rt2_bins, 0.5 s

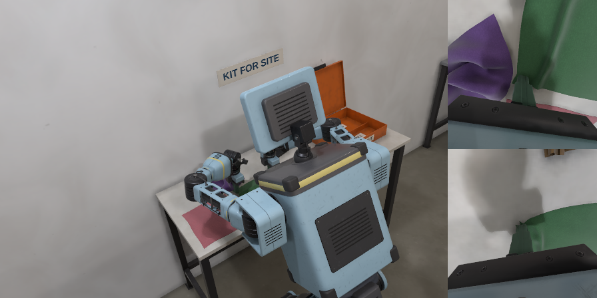R 546 -136 14, 0 0 -100, -100 0 0, 0. L 547 82 14, 0 0 -100, -100 -3 0, 0. Base. Camera -688 669 1213, 75 -34 -56, -49 -86 -13

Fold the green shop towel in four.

0 129 128 128 128 128 128 255 129 128 128 129 127 129 255 128 128 128
